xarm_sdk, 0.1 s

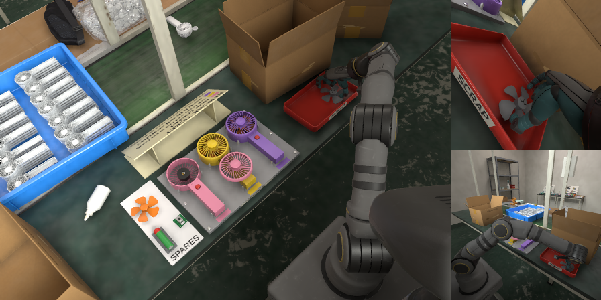R 446 -370 13, 7 2 -100, 96 26 7, 41, tips 13 2 99, 13 76 99, 6 36 62. Base. Camera -3 350 922, 47 -31 -83, -66 -74 -10
arm.set_servo_cartesian([446.0, -370.5, 13.5, 176.1, -0.1, 105.4])
arm.set_gripper_position(436)
arm.move_thumb(12.6, 2.3, 98.6)
arm.move_index(12.6, 76.3, 99.3)
arm.move_middle(5.6, 36.2, 61.7)
base.move(0.0, 0.0, 0.0)

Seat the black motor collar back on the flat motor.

arm.set_servo_cartesian([445.7, -370.6, 16.2, 176.1, -0.2, 105.3])
arm.set_gripper_position(435)
arm.move_thumb(12.5, 2.0, 98.7)
arm.move_index(12.1, 75.4, 98.7)
arm.move_middle(5.6, 36.6, 61.1)
base.move(0.2, 0.0, 0.0)
